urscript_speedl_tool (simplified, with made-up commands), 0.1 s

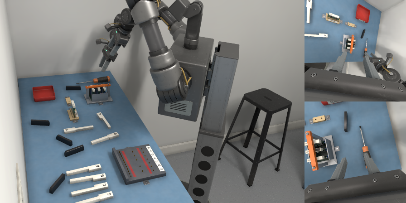R -223 771 1668, -40 91 -9, -37 -7 92, 48. L -149 565 1441, -43 86 27, -26 -40 88, 48. Base. Camera 892, 4 50 86, 100 -9 0

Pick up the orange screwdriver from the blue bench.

right: speedl(in_tool([-0.089, 0.124, 0.009, 0.15, 0.10, 0.10]), a=5)
right: rq_move(143)
left: speedl(in_tool([0.000, 0.000, 0.000, 0.00, 0.00, 0.00]), a=5)
left: rq_move(144)
set_base([0.000, 0.000, 0.00])
